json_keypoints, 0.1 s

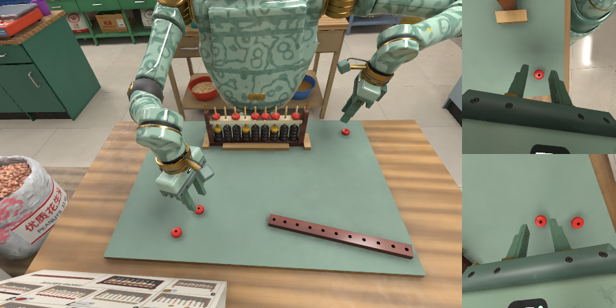R 585 -138 71, 5 15 -99, 94 -34 -1, 36. L 301 259 96, -8 -27 -96, -96 30 0, 36. Base. Camera 902 6 563, -68 -11 -73, -8 99 -8
{"right": {"points": [579.1, -156.3, 189.6, 558.3, -128.8, 71.3, 611.2, -148.1, 70.9]}, "left": {"points": [310.7, 291.0, 210.8, 274.5, 267.5, 95.4, 328.3, 250.8, 95.6]}, "base": [0.0, 0.0, 0.000]}

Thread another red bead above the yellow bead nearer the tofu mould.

{"right": {"points": [579.2, -156.0, 189.7, 558.6, -128.6, 71.3, 611.5, -147.9, 71.0]}, "left": {"points": [308.7, 305.3, 189.0, 272.2, 284.6, 73.1, 325.2, 265.4, 73.5]}, "base": [0.2, -0.1, 0.000]}
